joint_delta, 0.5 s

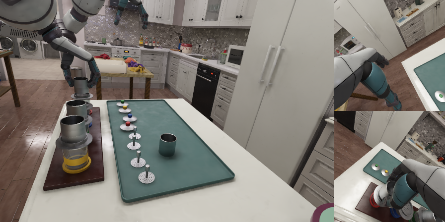R joints 133 39 -104 135 59 -84 101, 581 -36 144, 0 0 -100, 100 -4 0, 45, tips 21 24 153, 30 89 154, 5 90 154. L joints 106 32 -38 94 49 -109 37, 818 189 384, 0 0 -100, -100 0 0, 119, tips 22 14 152, 30 -130 154, 6 -130 154. Torso joints 430. Camera 607 -798 353, 39 83 -39, 92 -38 11

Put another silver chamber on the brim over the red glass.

R487499493501482501506485t501509498i500494499m500496499
